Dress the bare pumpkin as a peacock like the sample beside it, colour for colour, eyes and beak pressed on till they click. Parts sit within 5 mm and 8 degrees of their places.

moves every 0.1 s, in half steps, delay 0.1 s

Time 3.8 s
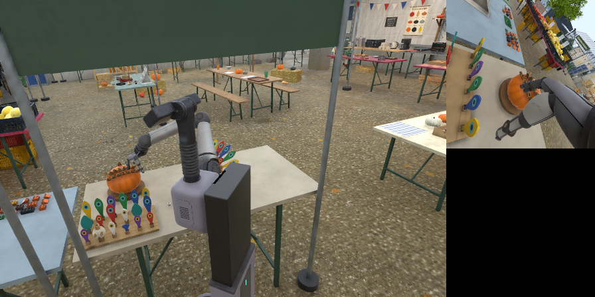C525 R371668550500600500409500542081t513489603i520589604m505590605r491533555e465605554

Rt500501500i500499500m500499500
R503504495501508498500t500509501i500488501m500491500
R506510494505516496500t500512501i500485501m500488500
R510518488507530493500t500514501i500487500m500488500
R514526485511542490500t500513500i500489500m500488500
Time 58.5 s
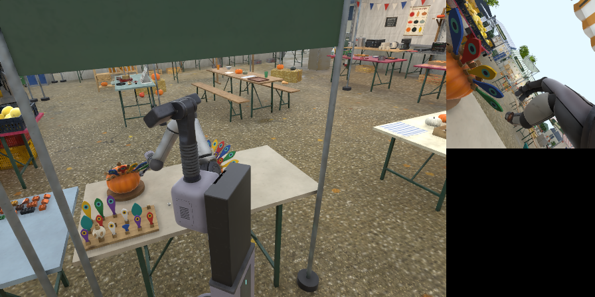C525 R387669565486579560456441567035t513516604i520563606m505563605r492534556e450590531

R514546350458518476500e462500471
R512548349458518476500e454508476
R512550349458518476500e447516479
R511552351458518476500e441522477
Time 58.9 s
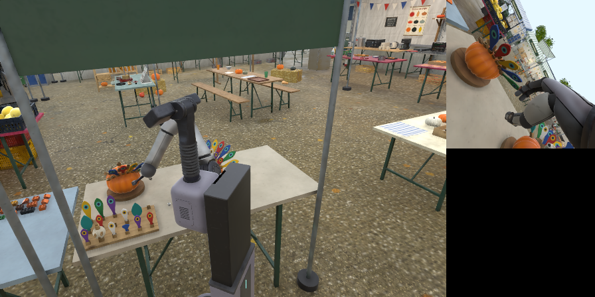C525 R390676543501590544457461581035t513516604i520563606m505563605r492534556e445590527

R511558355460518477500e434530477
R511566363462516478500e428536476
R508574387467512481500e428544478
R507576414475510487500e435546480
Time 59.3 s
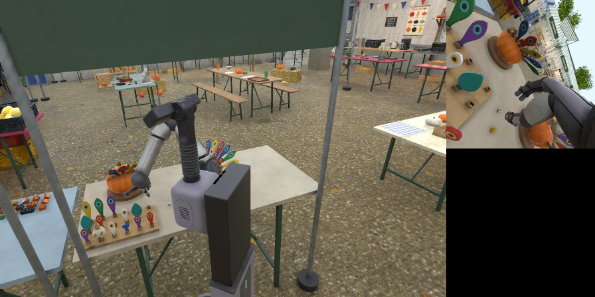C525 R393688515519596518463490592035t513516604i520563606m505563605r492534556e431596522

R504566448484506492500e448540486
R503550473e464530489
R501530491
R500514496
